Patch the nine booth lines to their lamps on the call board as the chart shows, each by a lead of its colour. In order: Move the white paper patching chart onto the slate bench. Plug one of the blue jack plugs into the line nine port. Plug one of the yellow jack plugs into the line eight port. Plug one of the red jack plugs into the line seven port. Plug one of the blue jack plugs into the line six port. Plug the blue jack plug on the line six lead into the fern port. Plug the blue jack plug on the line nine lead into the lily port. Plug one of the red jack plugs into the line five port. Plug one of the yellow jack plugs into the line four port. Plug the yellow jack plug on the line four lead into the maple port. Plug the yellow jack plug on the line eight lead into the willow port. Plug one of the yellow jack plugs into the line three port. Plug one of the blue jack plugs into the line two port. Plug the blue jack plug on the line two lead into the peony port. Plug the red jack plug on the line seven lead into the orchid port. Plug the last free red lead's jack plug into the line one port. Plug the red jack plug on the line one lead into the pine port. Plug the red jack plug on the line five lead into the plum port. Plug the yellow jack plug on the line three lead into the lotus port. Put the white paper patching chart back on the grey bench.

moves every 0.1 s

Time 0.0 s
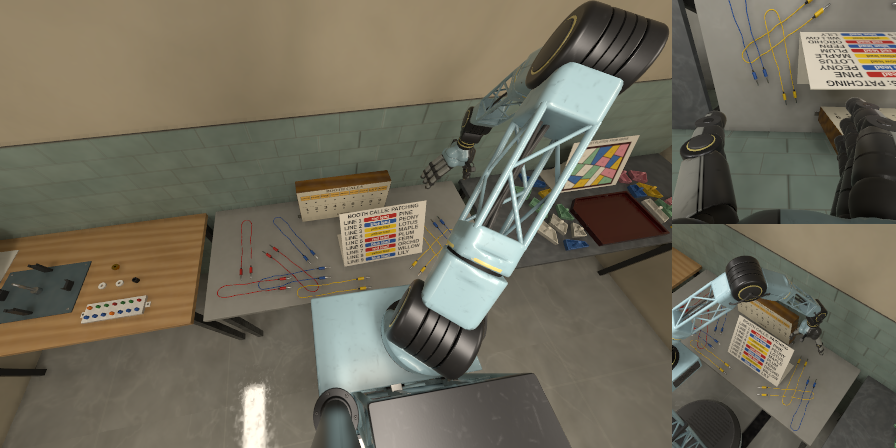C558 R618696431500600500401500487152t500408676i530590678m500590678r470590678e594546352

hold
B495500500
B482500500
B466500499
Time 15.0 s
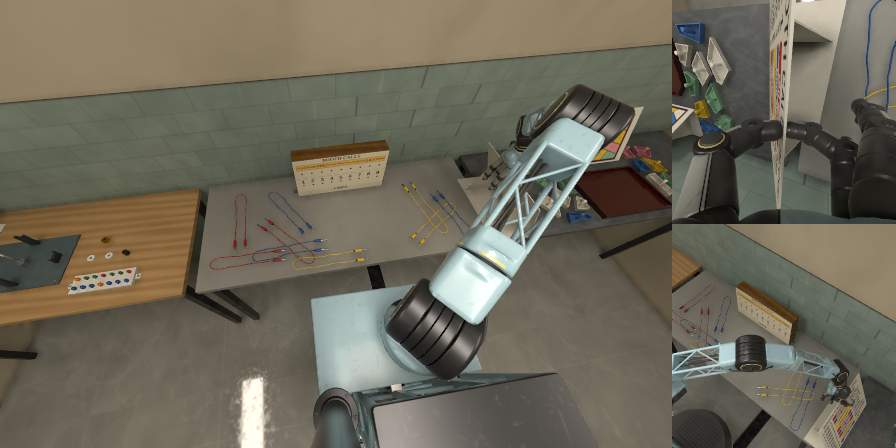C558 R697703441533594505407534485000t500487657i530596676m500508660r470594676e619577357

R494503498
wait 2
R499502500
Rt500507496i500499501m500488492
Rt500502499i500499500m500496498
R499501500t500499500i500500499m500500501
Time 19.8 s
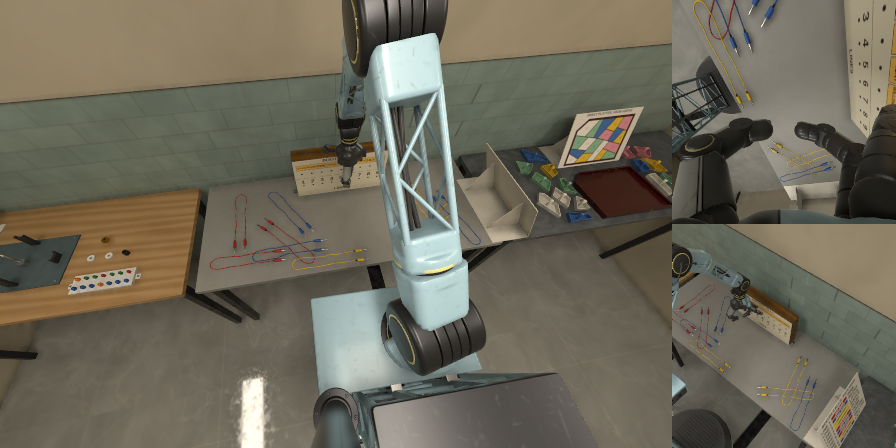C558 R508687422504600492524507597026t500474658i530623659m500523660r470623659e513533350

R431496491503521499500
R433495491503521498500
R435495491503520498500
R441497492502518498500
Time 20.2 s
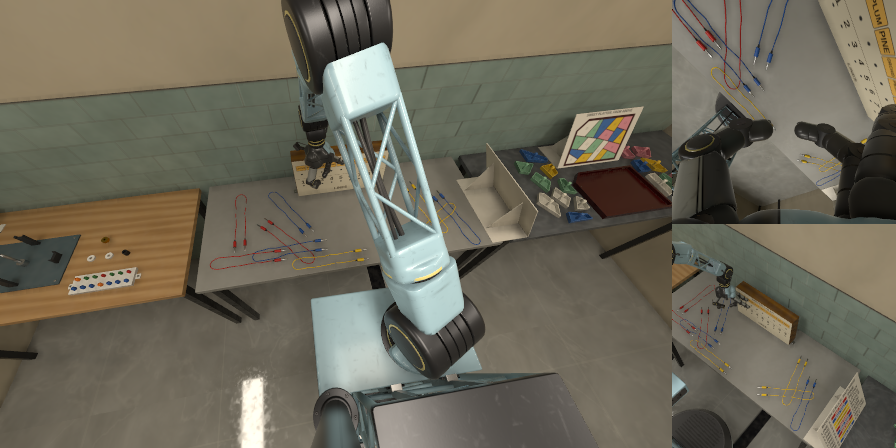C558 R479685418505600495553502585026t500474658i530623659m500523660r470623659e495535342

R451498493502516498500
R465500495502511499500
R478501497501507500500
R490501499
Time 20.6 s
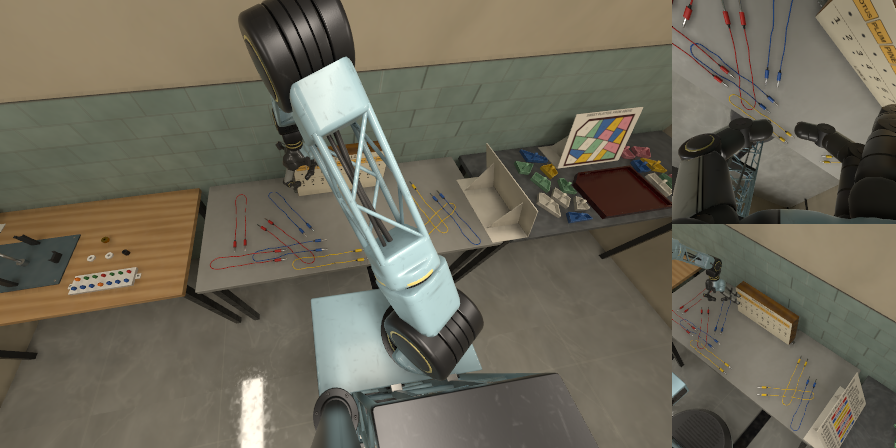C558 R464685416506600496567499574026t500474658i530623659m500523660r470623659e485537338

R497500500500501500500
hold
hold
hold
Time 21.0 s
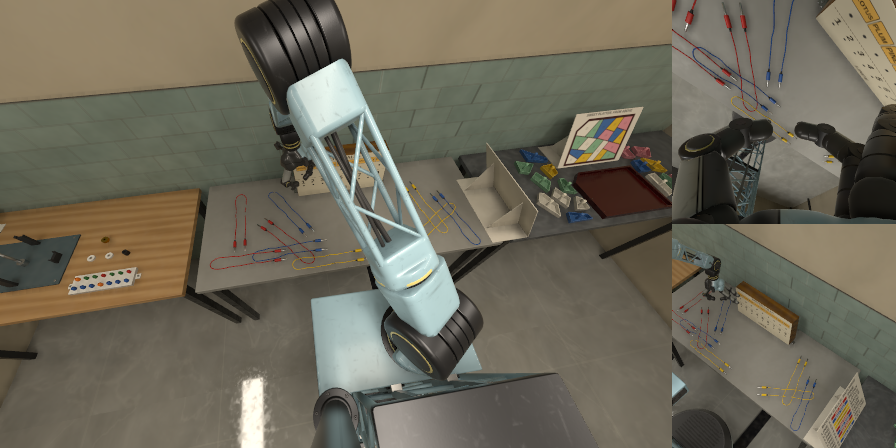C558 R462685416506600496568499574026t500474658i530623659m500523660r470623659e484538338

R501502500
R501506500e501505501
R500511500e501511500
R500515500e500516499
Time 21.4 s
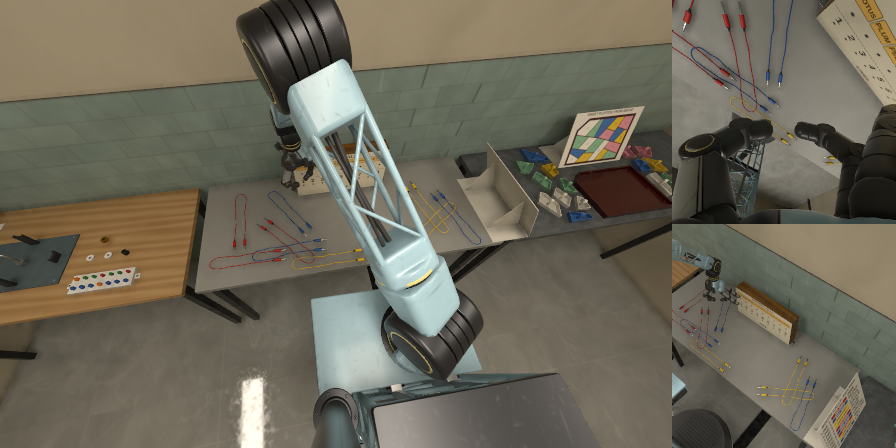C558 R463686416506600496568499574026t500474658i530623659m500523660r470623659e484538338

R500518500e500519499
R500522500e500522500
R500526500e499524502
R500527500e499524502
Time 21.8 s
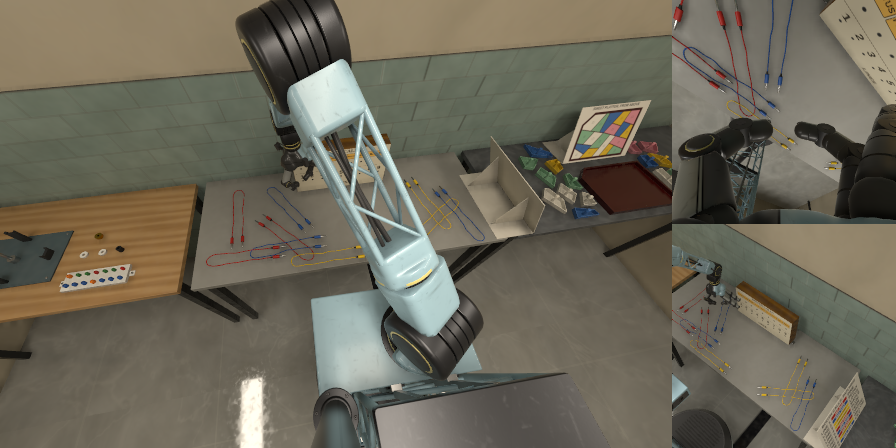C558 R462686416506600496568499574026t500474658i530623659m500523660r470623659e484538338

R500525500e499523501
R501523499e500522500
R501521500e500521500
R500520500e500520500
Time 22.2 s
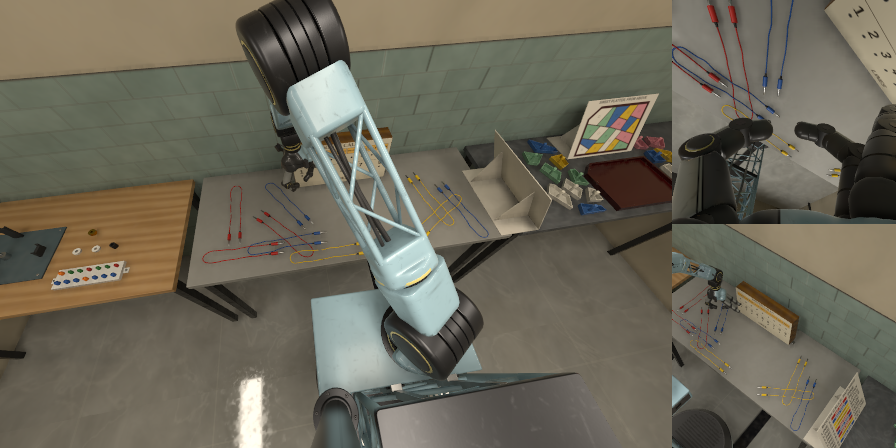C558 R463687416506600496568499574026t500474658i530623659m500523660r470623659e484539339

R500519500e500520499
R500521500e500521499
R500522500e500522500
R500522500e500521500
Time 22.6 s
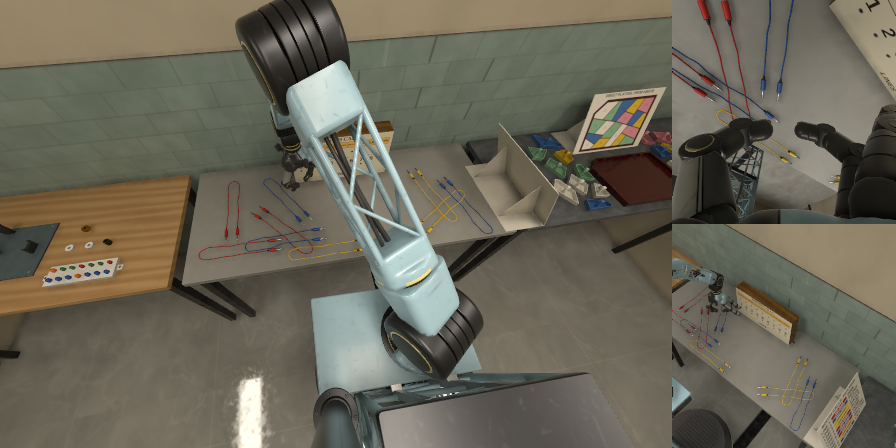C558 R462687416506600496568499574026t500474658i530623659m500523660r470623659e484539339

R500520500e501520500
R501520499e501520499
R501521500e500521500
R500521500e500521500
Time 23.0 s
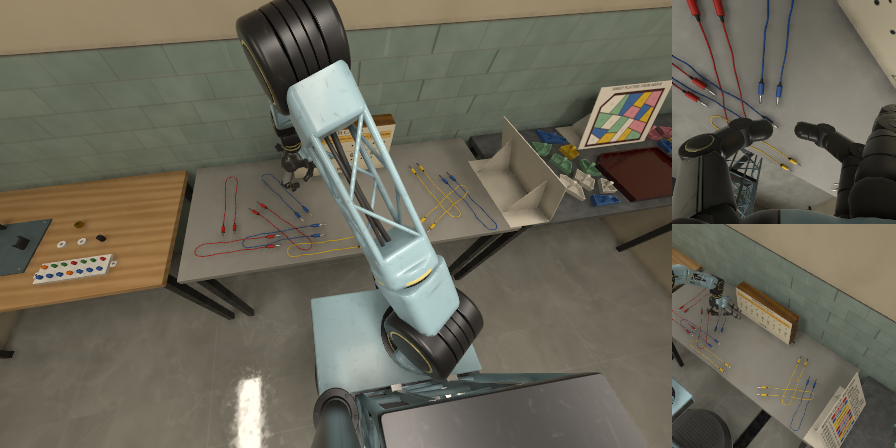C558 R463687416506600496568499574026t500474658i530623659m500523660r470623659e484539339

R500520500e500521500
R500521500e500521500
R500521500e500521500
R500521500e500521500
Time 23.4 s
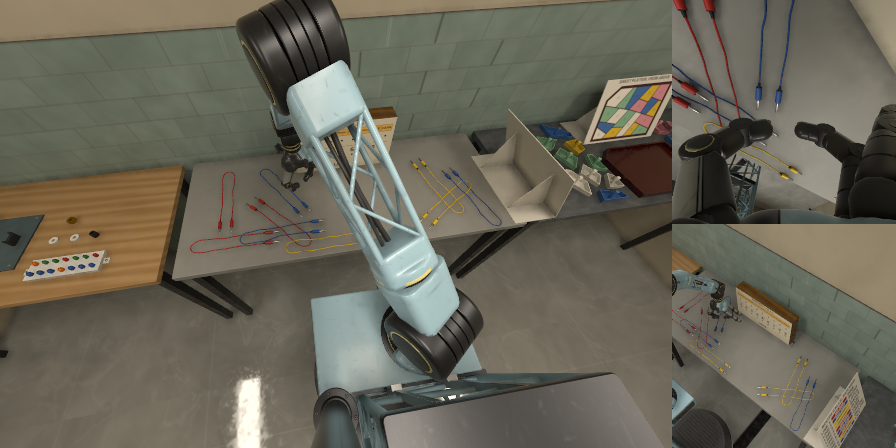C558 R462687416506600496568499574026t500474658i530623659m500523660r470623659e484539339

R500521500e500521499
R500520500e500521499
R500521500e500521500
R500520500e500520500
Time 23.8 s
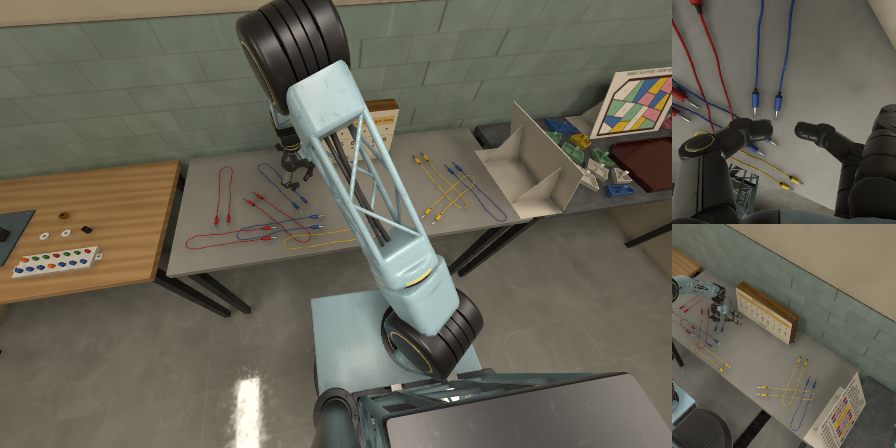C558 R462687416506600496568499574026t500474658i530623659m500523660r470623659e484539339

R501520500e500520500
R501520500e500520500
R500520499e500520500
R500520500e500520499
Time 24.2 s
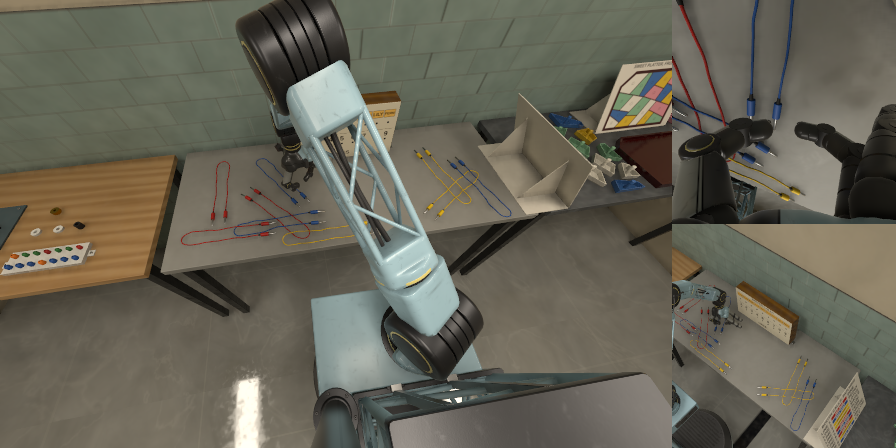C558 R463687416506600496568499574026t500474658i530623659m500523660r470623659e484539339

R500518500e501519498
R500514500e502517497
R500509500e502512498
R500504500e501506499
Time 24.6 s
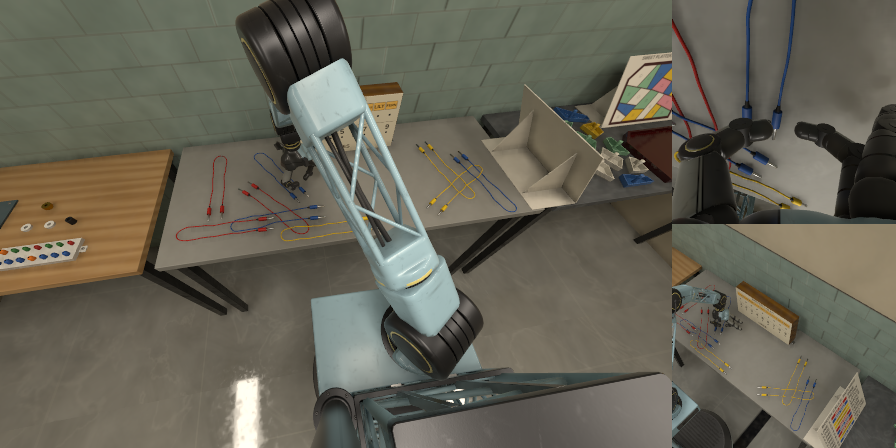C558 R462685416506600496568499574026t500474658i530623659m500523660r470623659e484538338

Re500501500
hold
hold
hold
hold
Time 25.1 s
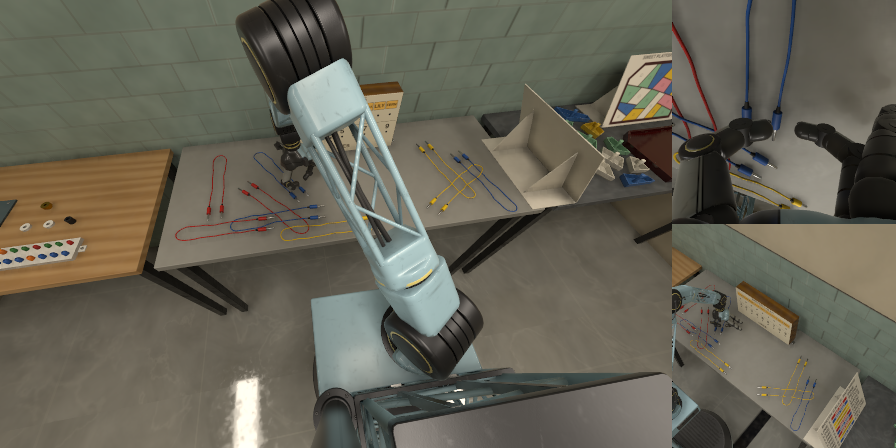C558 R462685416506600496568499574026t500474658i530623659m500523660r470623659e484538338

R501502499500499500500
R501504499
R501506499500498501500
R500506499499498501500
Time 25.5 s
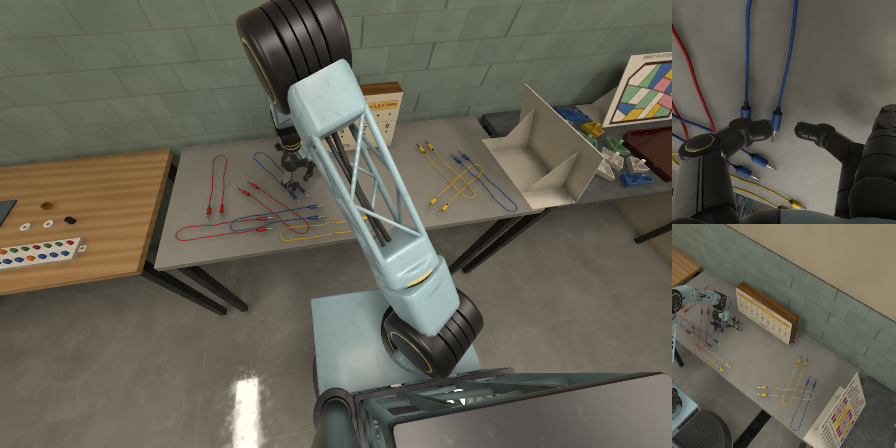C558 R463687416506600496566499575026t500474658i530623659m500523660r470623659e484538339

R500506498
R500506499500499500500
R501506499
R501506500
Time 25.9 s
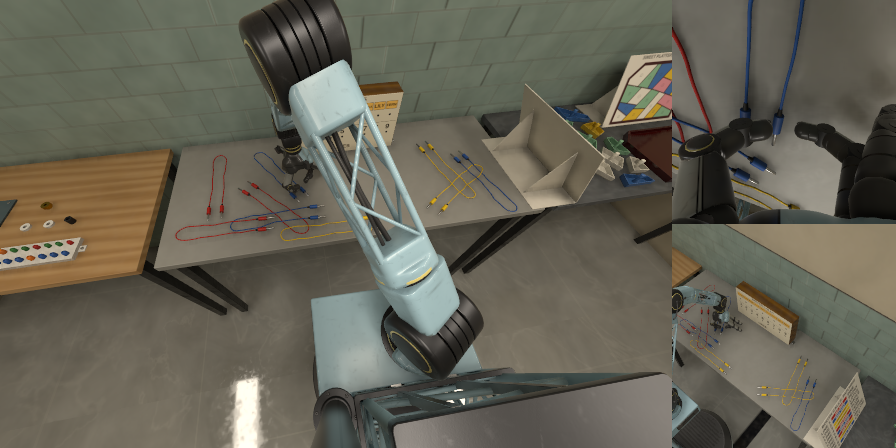C558 R463689415505600496565500576026t500474658i530623659m500523660r470623659e484539340

R500506500
R500506500500499500500
R502504501
R504503503
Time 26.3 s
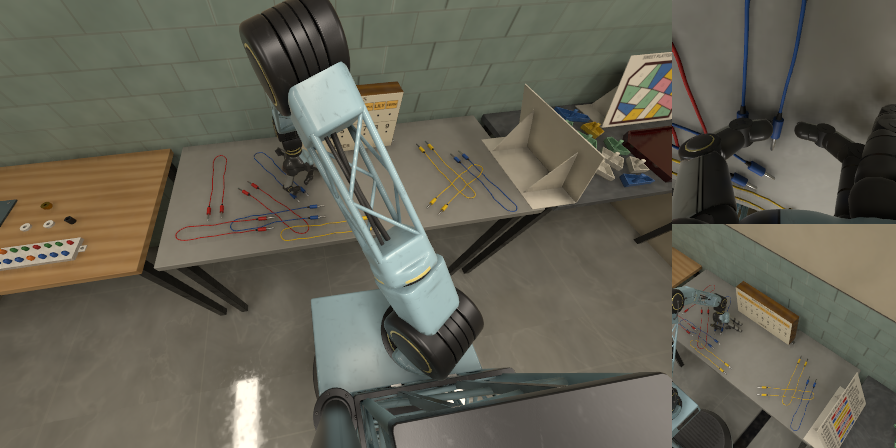C558 R463691415505600496564500577026t500474658i530623659m500523660r470623659e484540341

R505502504
R504502504
R504503503
R503504502
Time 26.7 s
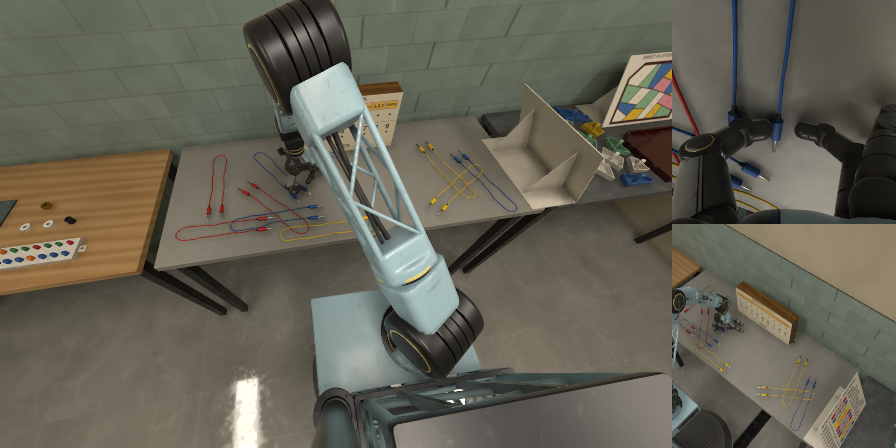C558 R465692417505600496564500577026t500474658i530623659m500523660r470623659e484541342

R503505502
R502505502
R501506501
R500500500i500502498
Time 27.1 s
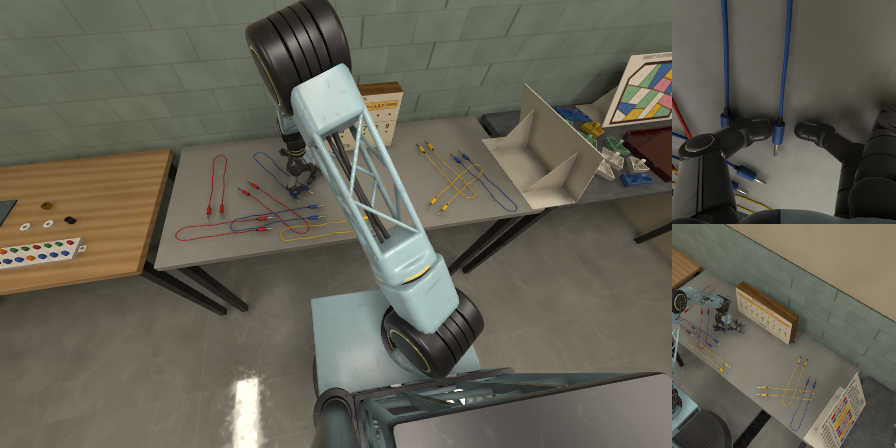C558 R465694418505600496564500577025t500474657i530623659m500523659r470623659e484542344

hold
Ri500503497
Ri500502498
hold
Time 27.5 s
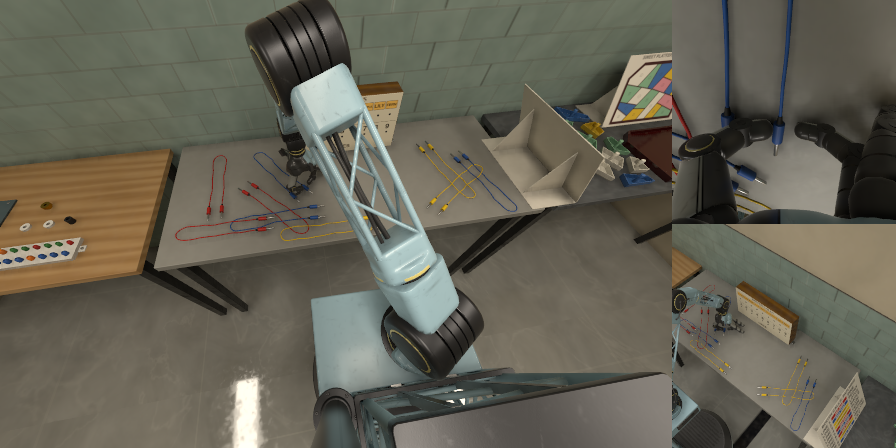C558 R465694418505600496564500577026t500474658i530623659m500523660r470623659e484542343

hold
R499500501500498500500t500501500i500503497r500502498
R498500503500496500500t500504500i500502498m500496500
R498502502500494500500t500505500m500495500
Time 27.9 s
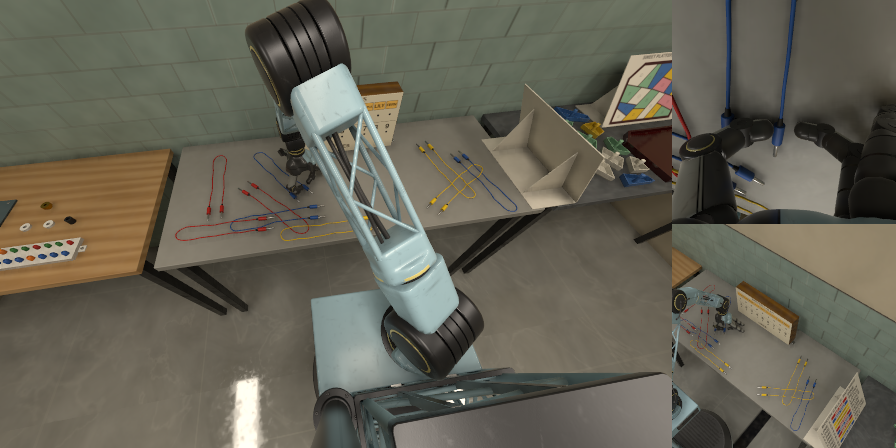C558 R465694418506600496561500579023t500476658i530622659m500522660r470622659e484542344

R499503501499494500500m500495500
Rt500504500m500495500
Rm500496500
Rm500496501
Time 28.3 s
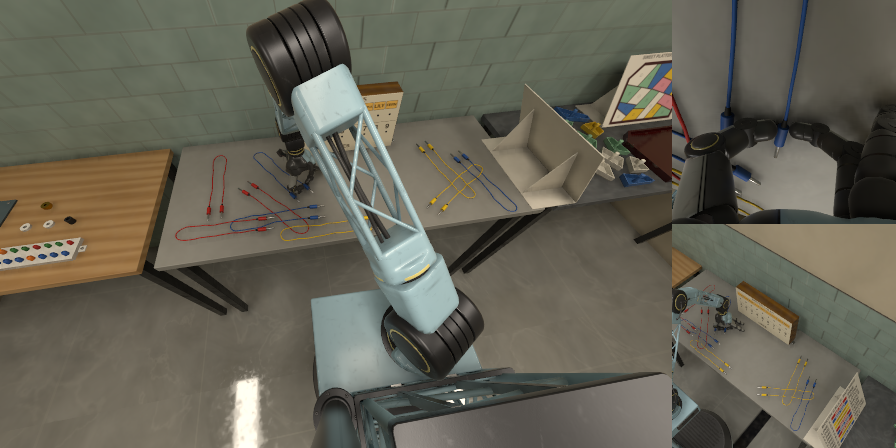C558 R465694418506600496558500581013t500480657i530623659m500516660r470622660e485543344

Rt500503501m500496501
Rt500500499m500497499
Rt500505497i500499501m500491495r500499500
R500500500t500509494i500495504m500484490r500496504
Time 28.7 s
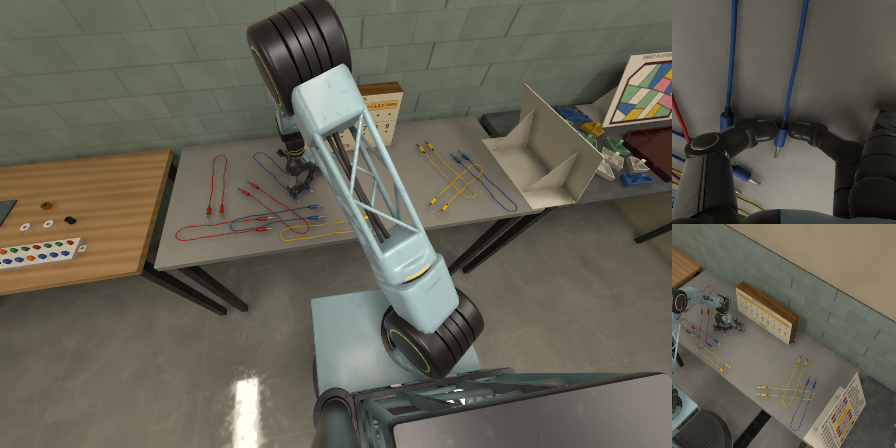C558 R465694418506600496558500581010t500481657i530623659m500514659r470620661e485543344

R500496500t500511494i500491507m500482489r500493506
R500492500t500512494m500482490r500493505
R500489499i500492506r500493505
R500486500t500512494i500492506r500493505
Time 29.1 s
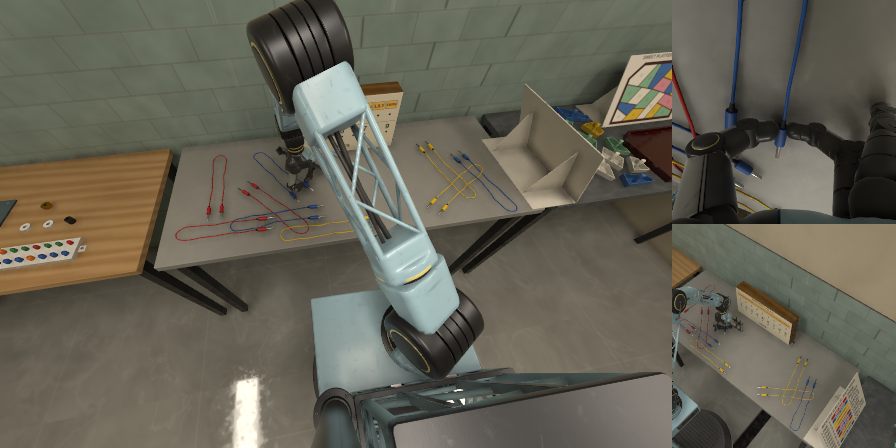C558 R465691418506600496558500581008t500482657i530614666m500513659r470612668e485541343

R500483500i500492505m500482490r500492505
R500482500i500492505
R500484500i500493504
R500490500i500493504r500496502
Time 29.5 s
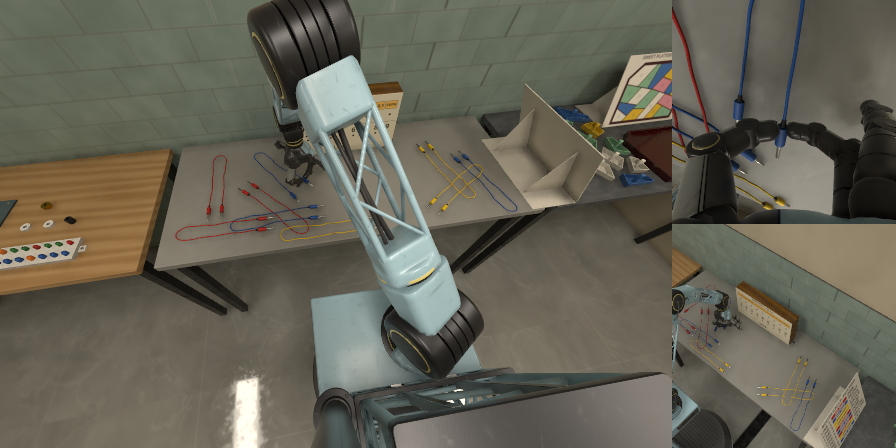C558 R465684418506600496558500581007t500482657i530605672m500513659r470605672e487538340

Ri500493503r500496502
hold
Ri500496502r500496502
Ri500496502r500496502
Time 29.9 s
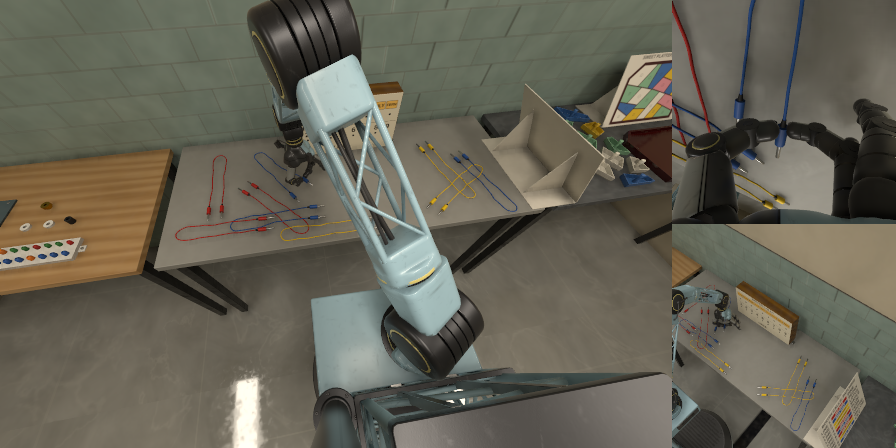C558 R465684418506600496558500581007t500482657i530598675m500513659r470600674e487537340

hold
R502494500500499500500
R504485501500497501500r500497501
R513475505499489501500
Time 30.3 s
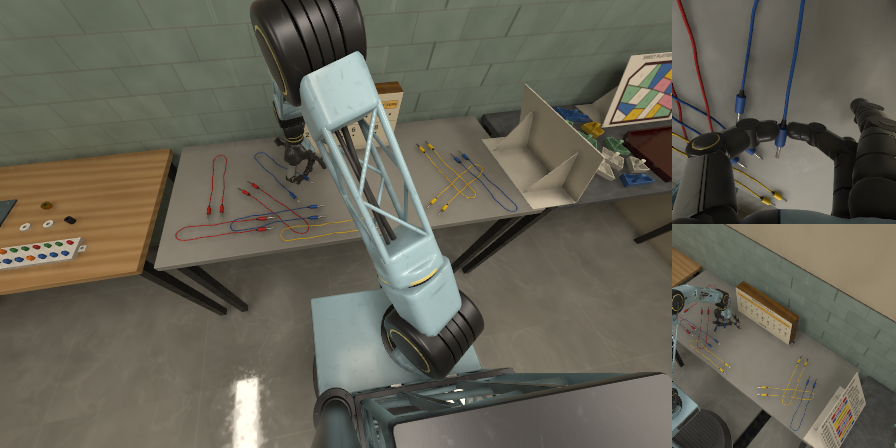C558 R466680419505600496555501583007t500482657i530595676m500513659r470597676e489536339

R524469508498480502500
R534469512496472502500
R541471513495467502500
R543475515495465502500
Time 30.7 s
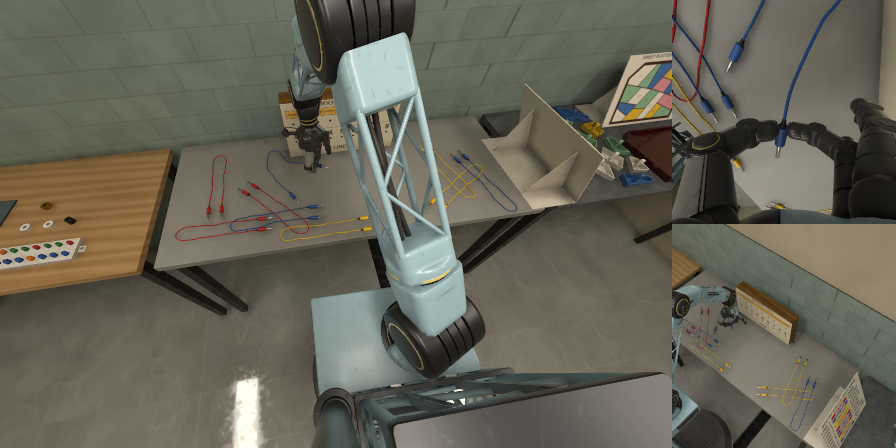C558 R480667423505600493516506599007t500482657i530595676m500513659r470595676e502529340

R545476515495465501500
R548478515495464500500
R549480516495464500500
R550483518496465499500
